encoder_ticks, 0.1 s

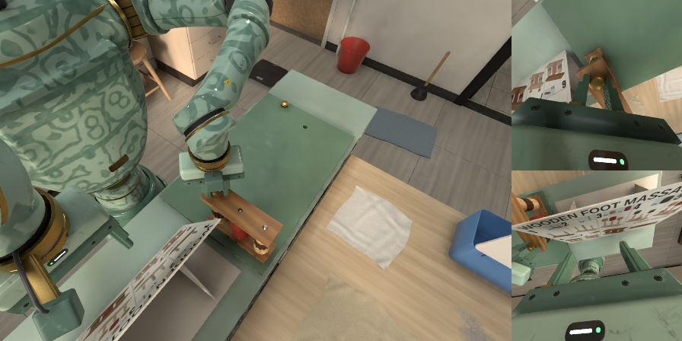R joints 134 35 -109 93 -97 113 -163, 475 -182 1191, 0 0 -100, 0 -100 0, 80. L joints 113 18 -103 94 135 -98 59, 470 50 1052, 0 0 -100, 70 72 0, 26. Torso joints 339. Base. Camera 678 -137 1552, -29 47 -84, 82 58 4
3570,2447,809,3109,942,3331,191,80,3332,2258,876,3117,3582,932,2714,26,339,0,0,2048

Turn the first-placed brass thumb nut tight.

3570,2447,809,3109,942,3331,191,80,3278,2268,946,3118,3566,863,2427,0,339,0,0,2048
